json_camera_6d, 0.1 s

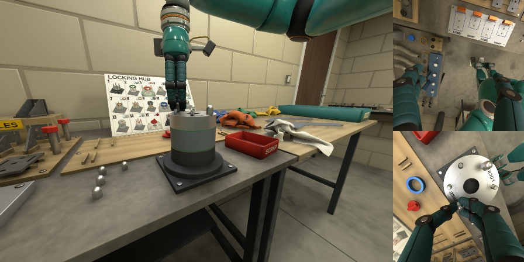R -43 -65 312, 0 97 26, 5 26 -97, 0, tips 0 -9 146, 12 8 147, -12 8 146. L -460 -193 -229, 0 97 26, 77 -17 62, 126, tips 0 75 145, 12 -74 147, -12 -74 147. Base. Head -40 15. Camera 1017, 0 -97 -26
{"right": {"position": [-0.043, -0.065, 0.312], "rotation": [0.999, -0.011, 0.049, 0.050, 0.256, -0.965], "gripper": 0.000, "thumb": [0.000, -0.009, 0.146], "index": [0.012, 0.008, 0.147], "middle": [-0.012, 0.008, 0.146]}, "left": {"position": [-0.460, -0.193, -0.229], "rotation": [-0.643, -0.202, 0.739, 0.766, -0.166, 0.621], "gripper": 0.126, "thumb": [0.000, 0.075, 0.145], "index": [0.012, -0.074, 0.147], "middle": [-0.012, -0.074, 0.147]}, "base": [0.000, 0.000, 0.000], "head": [-0.698, 0.262]}

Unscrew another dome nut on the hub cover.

{"right": {"position": [-0.045, -0.066, 0.310], "rotation": [0.849, -0.138, 0.510, 0.528, 0.226, -0.819], "gripper": 0.000, "thumb": [0.000, 0.002, 0.141], "index": [0.012, 0.001, 0.144], "middle": [-0.012, 0.001, 0.143]}, "left": {"position": [-0.460, -0.193, -0.229], "rotation": [-0.643, -0.202, 0.739, 0.766, -0.167, 0.621], "gripper": 0.126, "thumb": [0.000, 0.075, 0.145], "index": [0.012, -0.074, 0.147], "middle": [-0.012, -0.074, 0.147]}, "base": [0.000, 0.000, 0.000], "head": [-0.697, 0.262]}
